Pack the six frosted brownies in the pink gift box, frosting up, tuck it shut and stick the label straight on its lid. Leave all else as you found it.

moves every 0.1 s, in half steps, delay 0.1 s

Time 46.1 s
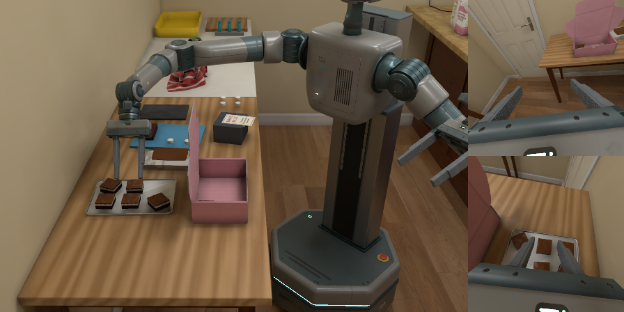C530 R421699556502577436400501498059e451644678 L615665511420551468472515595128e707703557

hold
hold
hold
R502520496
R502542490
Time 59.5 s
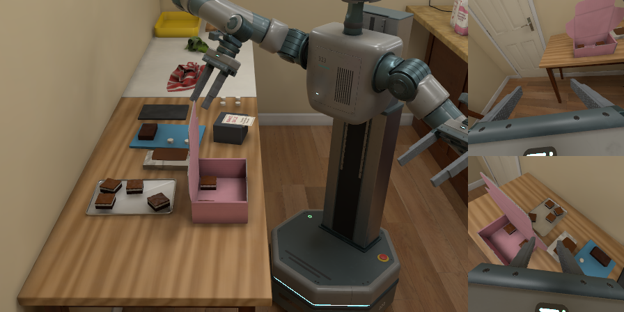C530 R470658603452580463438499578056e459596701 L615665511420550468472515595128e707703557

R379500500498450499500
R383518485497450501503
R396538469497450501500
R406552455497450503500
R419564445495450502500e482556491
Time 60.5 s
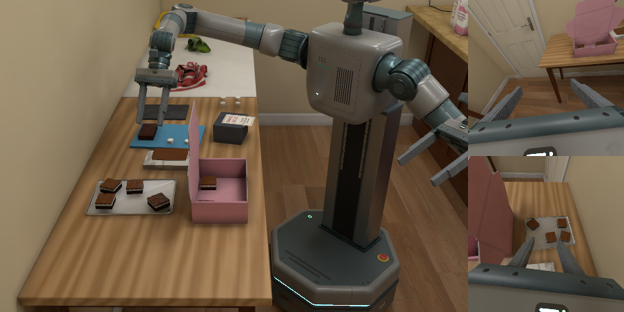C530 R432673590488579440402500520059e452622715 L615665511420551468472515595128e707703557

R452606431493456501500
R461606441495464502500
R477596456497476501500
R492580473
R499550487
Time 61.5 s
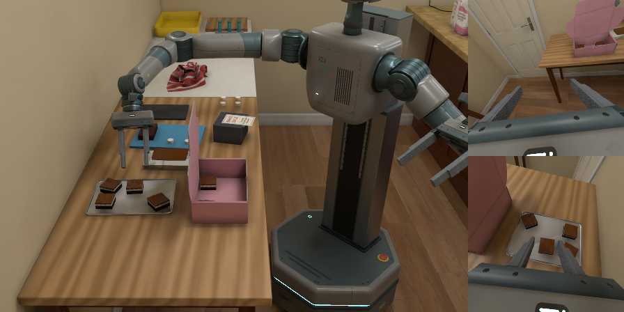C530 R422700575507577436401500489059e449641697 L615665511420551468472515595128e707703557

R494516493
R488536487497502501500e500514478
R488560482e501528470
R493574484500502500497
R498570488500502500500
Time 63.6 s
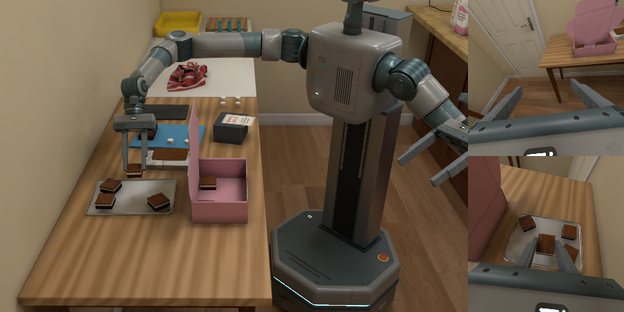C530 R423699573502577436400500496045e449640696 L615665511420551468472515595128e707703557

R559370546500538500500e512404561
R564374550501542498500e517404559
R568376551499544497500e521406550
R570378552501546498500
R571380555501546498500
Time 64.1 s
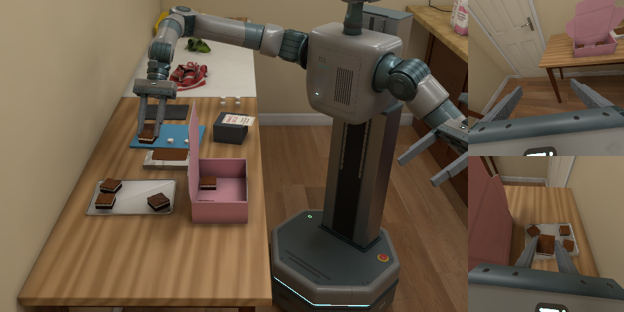C530 R435673582484576437403500524044e451621708 L615665511420551468472515595128e707703557

R575382554501546498500
R580386554500548500500
R587392551500548500500
R597398548500550500500e535404478
R607412544501550498500e540400460
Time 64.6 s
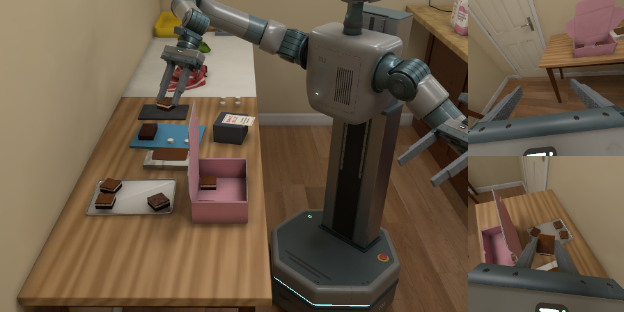C530 R450650592465576445416500554044e457605713 L615665511420551468472515595128e707703557

R621432536501548498500e546396439
R626466519503548499500e550400410
R621506495503548499500e552410372
R604544467503550499500
R581576444501552498500
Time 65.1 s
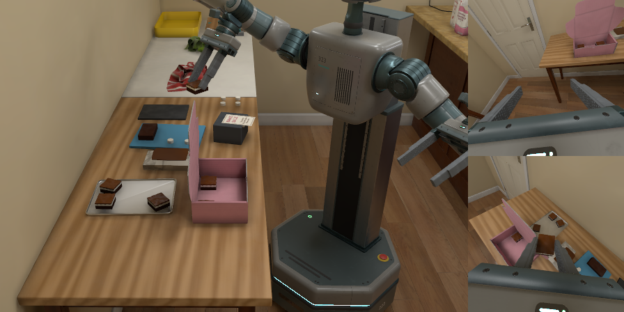C530 R473641596449576460438500579044e465585701 L615665511420551468472515595128e707703557

R557596428500550500500
R537606420500548500500
R522612418500544500500e544538322
R514612417498542499500e544554334
R510614418498540499500e545566346
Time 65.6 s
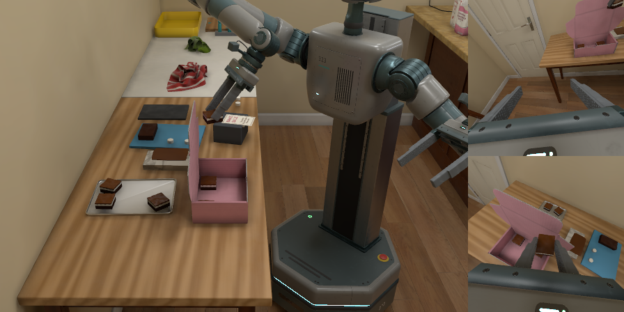C530 R483661581439577480468499595044e474583663 L615665511420551468472515595128e707703556

R508614417497540501500
R506616421497538501500
R504614426497536501500
R501606440498528499500
R495590464
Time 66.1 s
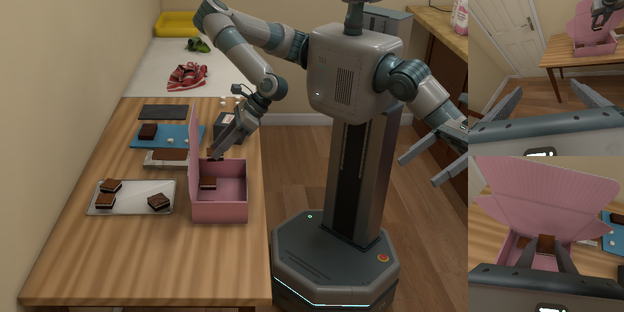C530 R484684565436577497495500600044e483598635 L615665511420551468472515595128e707703556

R493566484
hold
R497514503
R499502502500500500500
hold
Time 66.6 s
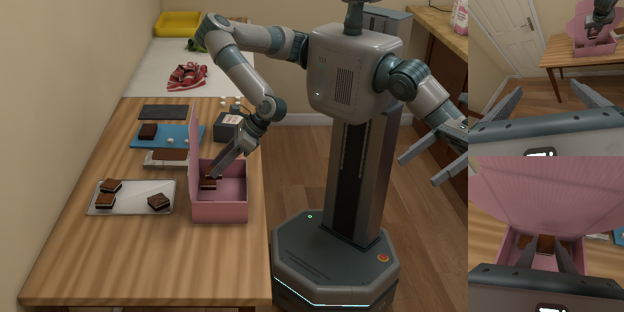C530 R483695561436577500500500600044e485608627 L615665511420551468472515595128e707703556

hold
R490516503
R480538502
R471564503e490540492
R469580502
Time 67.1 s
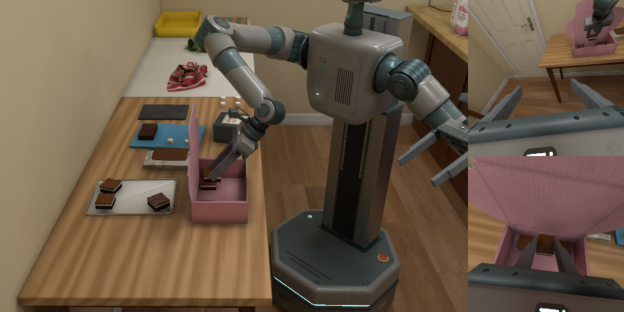C530 R482699561436577500500500600044e485610627 L615665511420550468472515595128e707703556

R475582503499500502500
R486576503
R494562504
R498548504
R501530503
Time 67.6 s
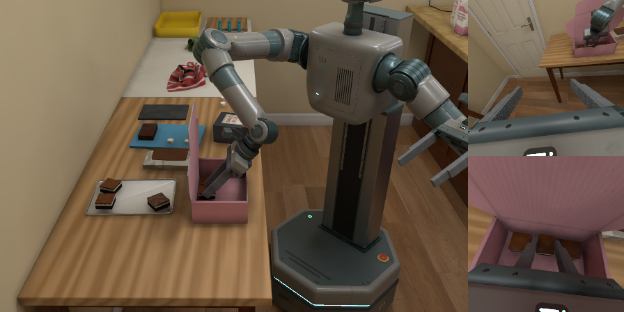C530 R478714561435576500500500600044e483619624 L615665511420551468472515595128e707703557

hold
hold
R499500502500500500512
hold
hold
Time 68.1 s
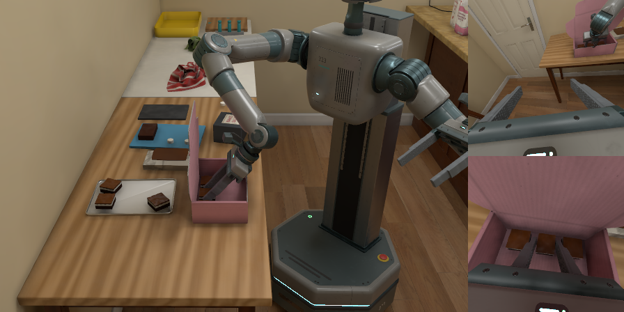C530 R478717561435576500500500600056e483622624 L615665511420550468472515595128e707703557

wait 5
R498498504
hold
hold
R503468503
R507436503
R512394503e506430517
R516370502498498499500e510412523
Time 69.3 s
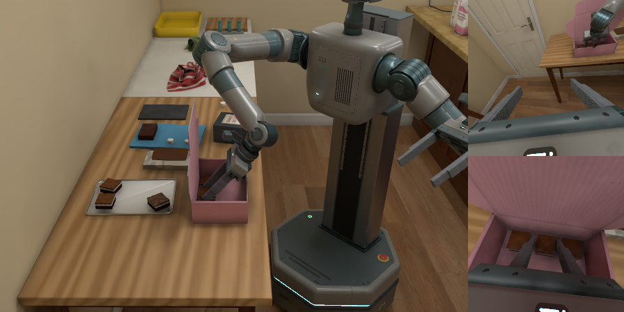C530 R478714561435576500500500600056e483620624 L615665511420551468472515595128e707703557

R516354504498490499500
R517350507499478497500
R513356510501466498500
R513364510501456498500
R513378512501452498500
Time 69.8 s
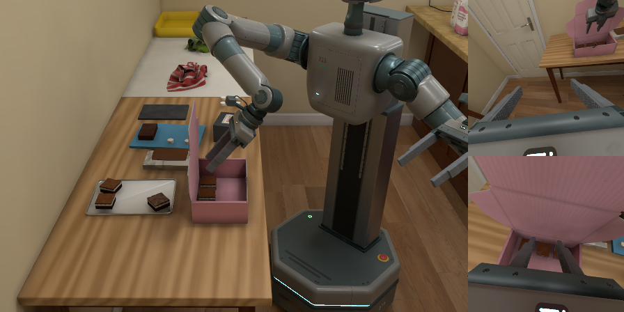C530 R481686561436577493491501600056e483601633 L615665511420550468472515595128e707703556

R513388512499450497500e475434589
R513400512499448497500
R513408512499448497500
R511414511500448496500
R506418511502448496500
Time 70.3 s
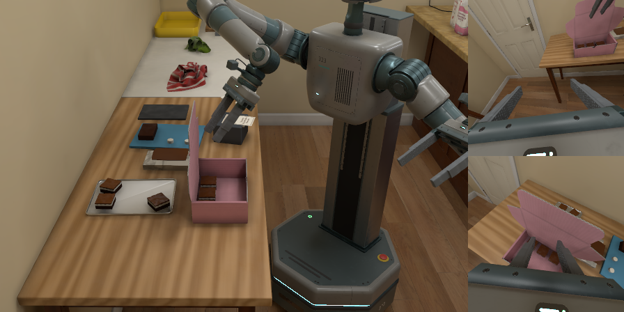C530 R484664563443578472457501590056e477588651 L615665511420550468472515595128e707703556

R500422511502448496500
R493424508501448498500e467494586
R484430507501448498500e466502583
R477434504501448498500
R463438500500448500500
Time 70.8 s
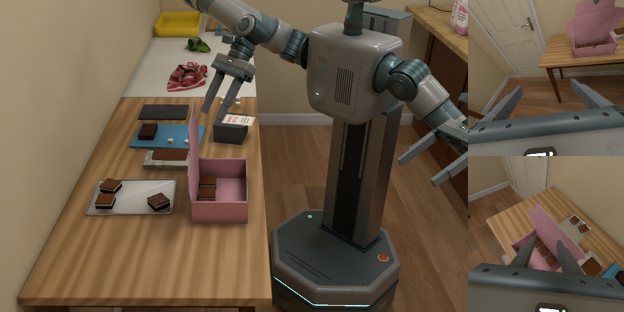C530 R483649565458579455428501569056e471585669 L615665511420550468472515595128e707703556

R450444497500448500503
R429456493499448502500
R414466489499448502500
R403484484499448502500
R400502481499446502500
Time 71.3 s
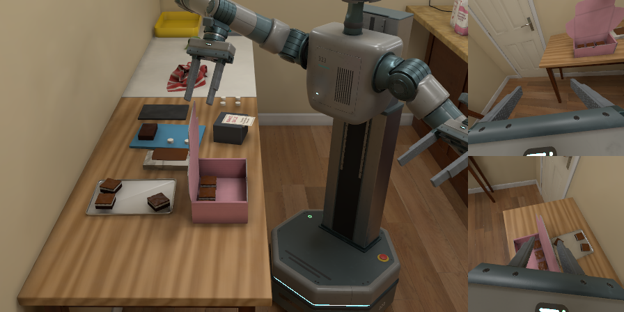C530 R473639563477580444408501539059e463592682 L615665511420550468472515595128e707703557

R406524481499446502500
R416544483499448502500
R428564486499448502500
R439578486499448502500
R446594489501448503500e482582469
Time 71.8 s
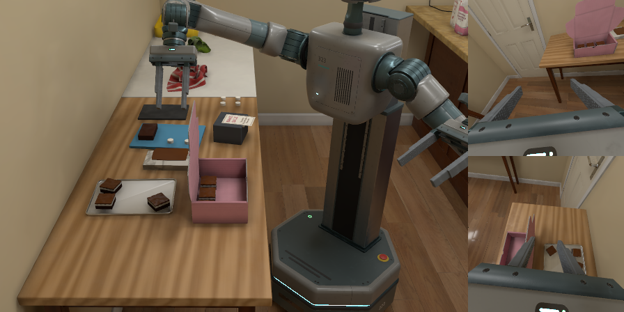C530 R455644559498580440400501504059e456607683 L615665511420551468472515595128e707703557

R454606490501448503500e487580462
R461618490501448503500
R467626491501448503500
R469634492501448503500
R471640492501448503500
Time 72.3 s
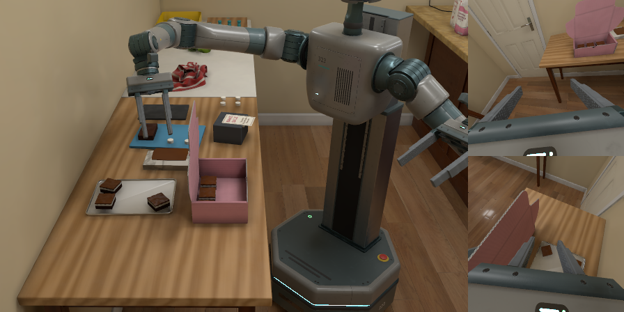C530 R445665556519581444405500468059e453624676 L615665511420551468472515595128e707703557

R475640492501454503500
R481636492501462503500
R490616492502476501500
R498592495
R502556496
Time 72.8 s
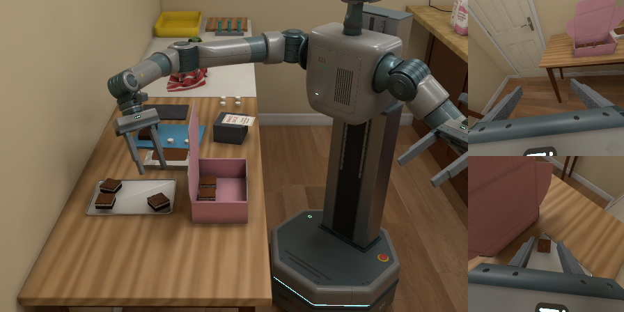C530 R440693554534582453419500441059e456641662 L615665511420551468472515595128e707703557

R503526499499498502500
hold
hold
hold
R504520500
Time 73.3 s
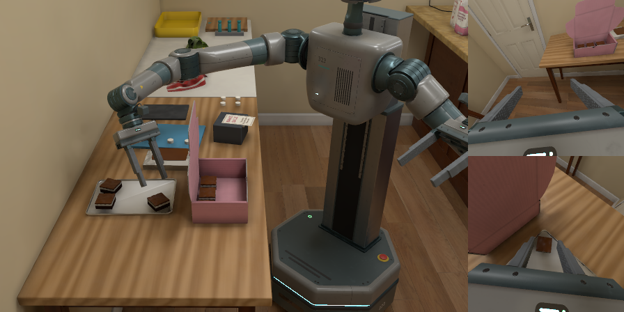C530 R441700553535582454421500439059e457645660 L615665511420550468472515595128e707703557

R509542495
R512566492500498500500
R511574489500498500497
R507570492
R506556496500500500497
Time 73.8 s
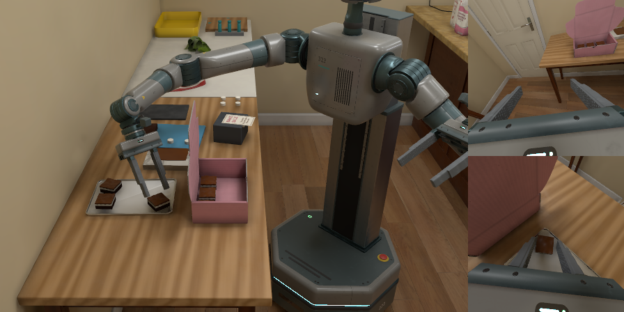C530 R442710551535582455421500439056e458650658 L615665511420551468472515595128e707703557

R504538500
R502520501499500502497
hold
R499502502500500500497
hold
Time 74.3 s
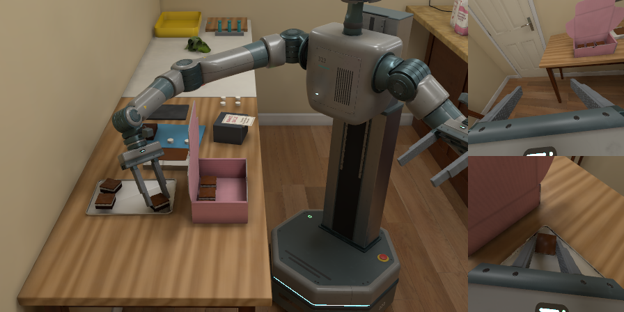C530 R443717551535582455421500438049e459654657 L615665511420550468472515595128e707703557

hold
R500498504
R500498504500500500497
R500498504500500500496
R501498503500500500508
R501498503
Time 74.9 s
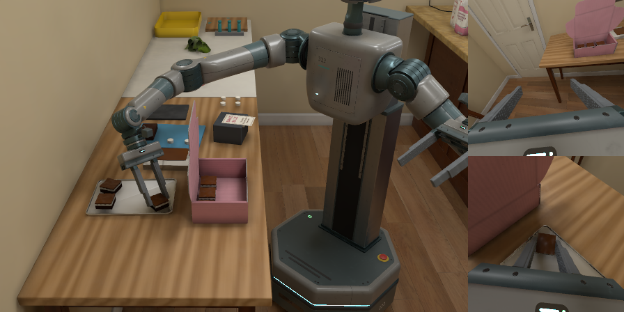C530 R443717551535582455421500438046e459654656 L615665511420550468472515595128e707703557

R503498503500500500508
hold
R500498504
hold
hold
hold
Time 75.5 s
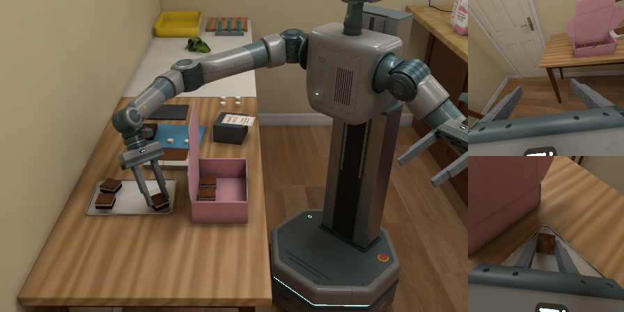C530 R443717551535582455421500438044e459654657 L615665511420550468472515595128e707703557

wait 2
R501468503
R502436501
R502398490497508501500
R505376476498516499500e497428497 Le501496498
R510368454500530500500
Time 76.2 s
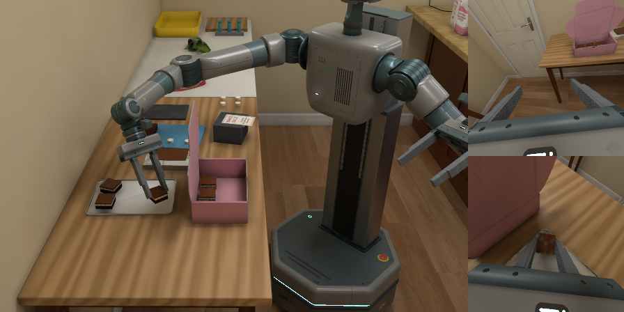C530 R443707550534582454420500440044e458651657 L615665511420551468472515595128e707703557

R513370436500540500500
R516380422500546500500
R517390421498550499500
R517398421498552499500
R516404422498552499500
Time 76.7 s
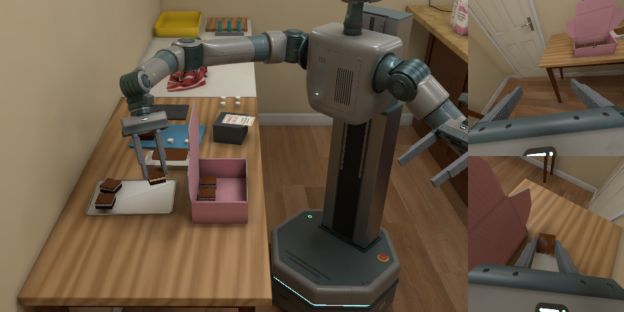C530 R445683536520582447406500465044e460635654 L615665511420550468472515595128e708703557

R519410426497552501500
R524416430499552502500
R532424437499552502500
R537432446500552500500
R542442455498552499500
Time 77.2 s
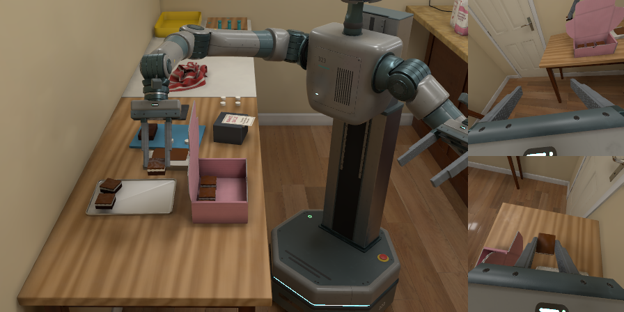C530 R450666522500582443400500500044e467620644 L615665511420551468472515595128e708703557

R547450463498552499500
R557458471498552499500
R565466479500552500500
R574476489500552500500
R578486499500552500500
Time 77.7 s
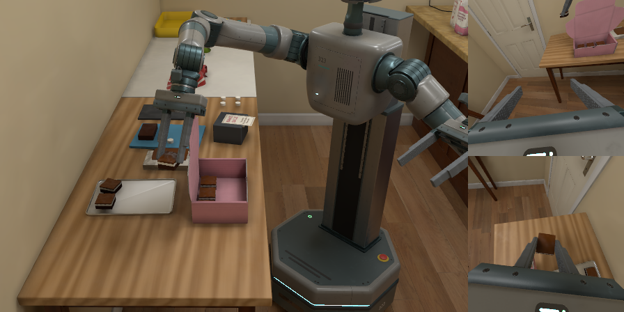C530 R460658514480582446407500536044e477607637 L615665511420551468472515595128e708703557

R578496510500552500500
R577506518500552500500
R572514525500554500500
R565522531500554500500
R558532539500554500500e558476463
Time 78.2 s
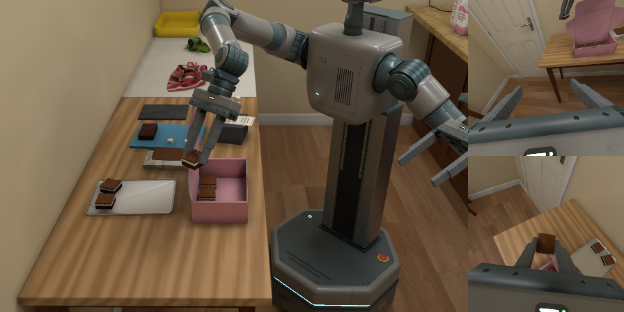C530 R476658516462582457425500566044e488597630 L615665511420551468472515595128e708703556

R553540545500552500500e553482465
R545548553500552500500e548488468
R539554559501552498500
R534562566501552498500
R530568570500552500500
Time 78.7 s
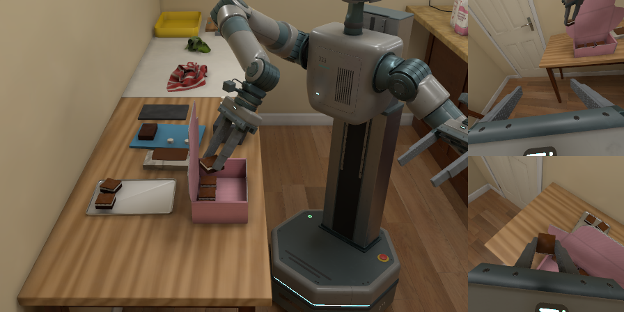C530 R485668525449582473454500589044e498593624 L615665511420550468472515595128e708703557

R526574575500552500500
R525580577500552500500
R523586576500552500500
R523590570500548500500
R518586552502536501500
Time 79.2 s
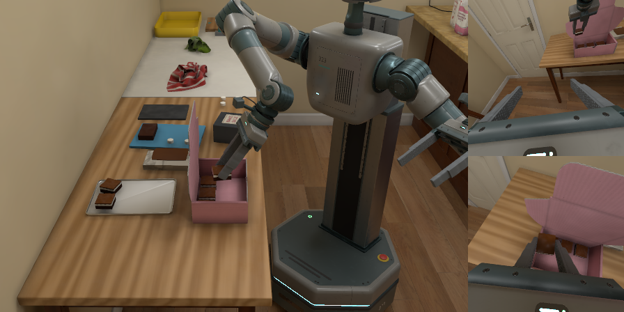C530 R491684539443582492488501599044e502596620 L615665511420551468472515595128e708703557

R511574532
R505550515501510498500
hold
hold
hold
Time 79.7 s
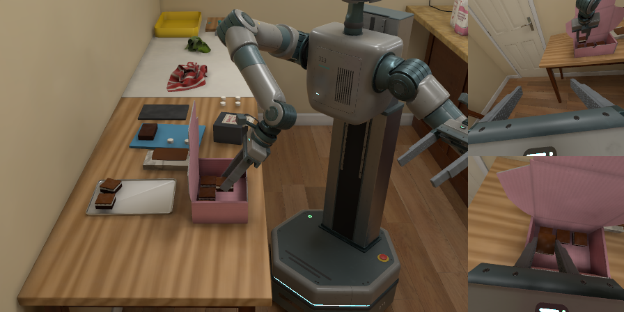C530 R492696544443582501501500600044e503603615 L615665511420551468472515595128e708703557

hold
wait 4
R501518503e497524492
R501540503e487546488
R501568503e488562482
R499580502e488568482
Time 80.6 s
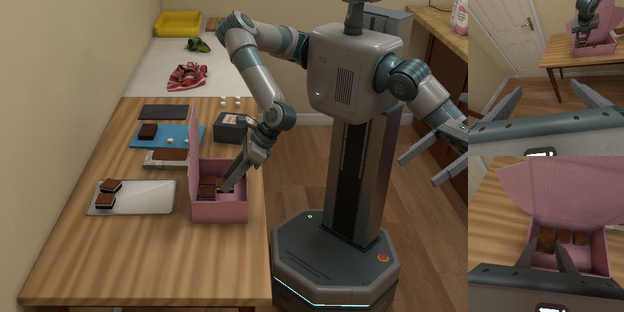C530 R493698544443582500501500600044e502605615 L615665511420550468472515595128e708703557

R499582502e488574482
R501574503e486574486
R501560503e490564487
R501546503e496548490
R501528503e499530493
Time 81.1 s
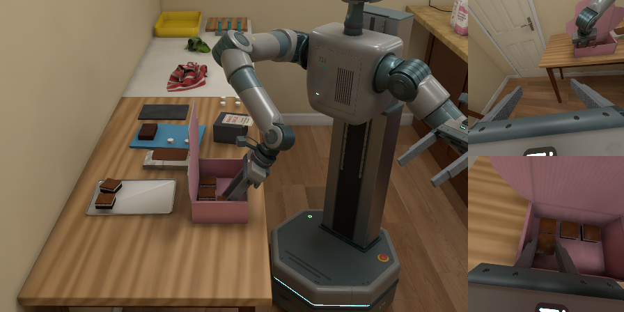C530 R492713544443582501501500600044e499618612 L615665511420551468472515595128e708703556

hold
hold
R500498504500500500511
hold
hold
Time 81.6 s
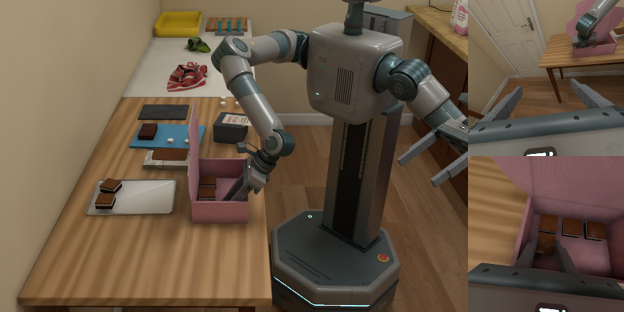C530 R493717544443582500501500600054e498622612 L615665511420550468472515595128e708703557

R499498502
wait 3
R503470503
R507438503
R510398502
R512372503
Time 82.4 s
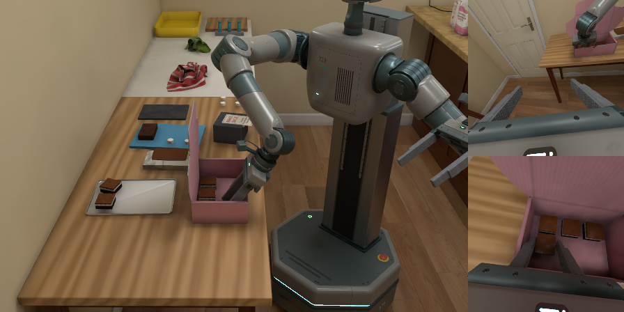C530 R493714544443582501501500600055e498620612 L615665511420551468472515595128e708703557

R505358504
R498352506
R489352506499502497500
R479352509
R470354509500504496500
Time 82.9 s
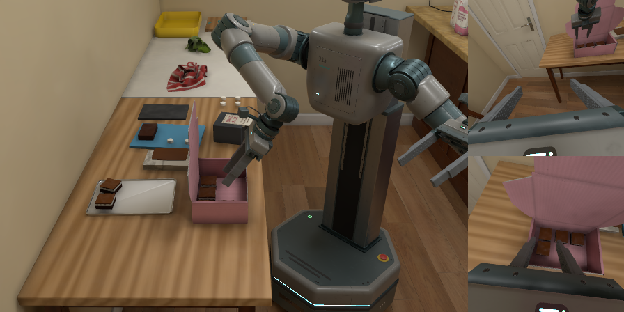C530 R494687544443582500501500600055e498604618 L615665511420550468472515595128e708703557

R461356510498504495500
R455360510
R444362510497504497500
R431370511
R416382511500502500503
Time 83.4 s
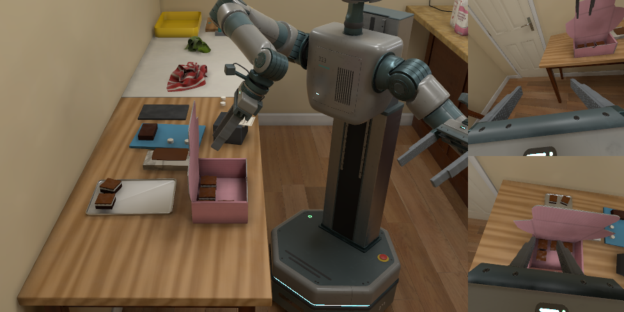C530 R486659545445584501503501600055e497591626 L615665511420550468472515595128e708703557

R394410511501500503500
R376440508502498505500
R363484509501496509500e471516512
R359520507501494509500e463530511
R362548511501494509500
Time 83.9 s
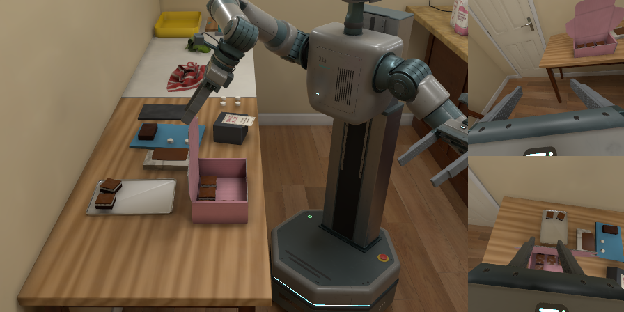C530 R465642546445583501503500600058e494588631 L615665511420550468472515595128e708703557

R369564514
R377578515500498504500
R381586516
R387594517
R391598518
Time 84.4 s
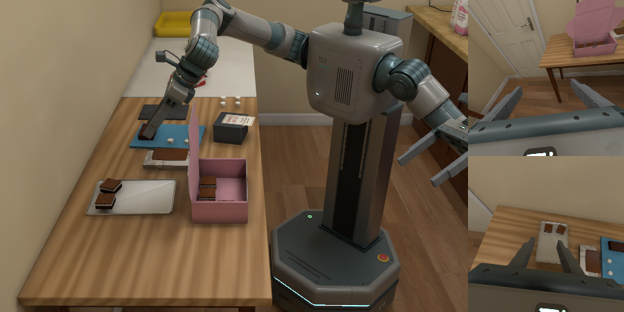C530 R439655548442581501501500600058e485598633 L615665511420550468472515595128e708703557

R396602518
R397602519
R399606519498498499500
R402606518
R411608518
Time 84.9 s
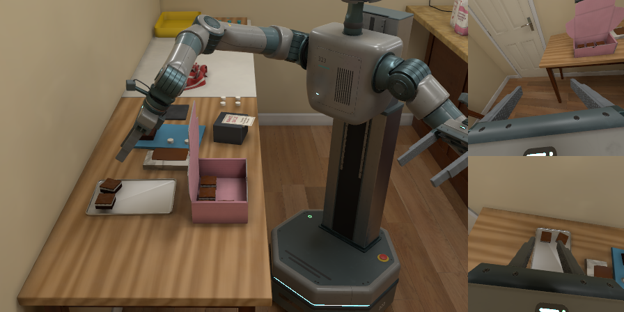C530 R417676551442581501501500600058e477613634 L615665511420551468472515595128e708703557

R422608516500500500500
R446598510
R469582507
R486550503
R496524505
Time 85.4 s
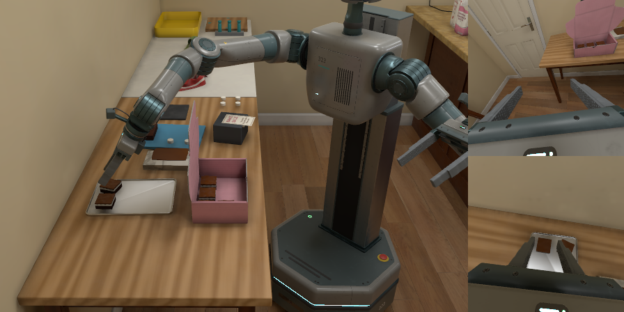C530 R403697553443582501500499600058e475629631 L615665511420551468472515595128e708703557

hold
hold
hold
R501498503
R499510502
R495532502498502499500
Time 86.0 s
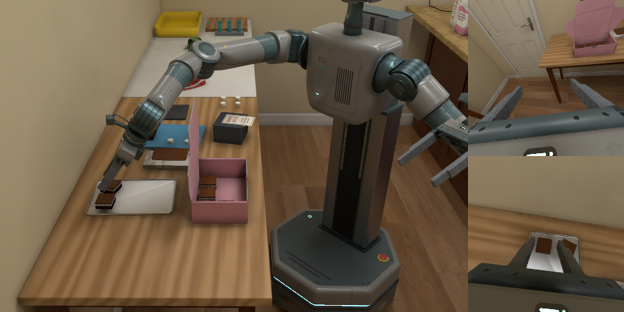C530 R402700553442582500500500600058e475631631 L615665511420551468472515595128e708703557

R490554503498504499500
R488572502
R488572502
R492564503500502500500
R496546505500500500497
